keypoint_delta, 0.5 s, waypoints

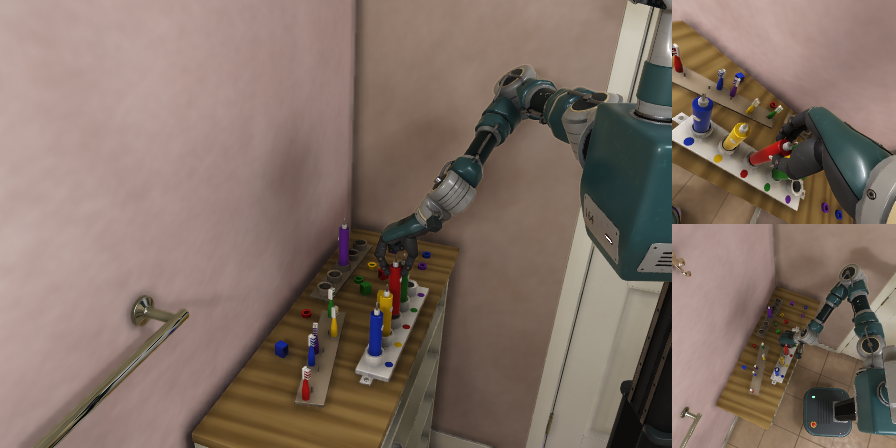R 140 678 1086, 0 100 -1, -95 1 31, 19, tips 16 30 124, 24 64 125, 6 65 125, -10 43 56, -22 42 51. Base. Camera 1703, 0 46 89, 100 -1 0

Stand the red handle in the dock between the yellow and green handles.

R504508496482502511510500501t502519494i499490497m500490496r500500500l500500500 B500500500
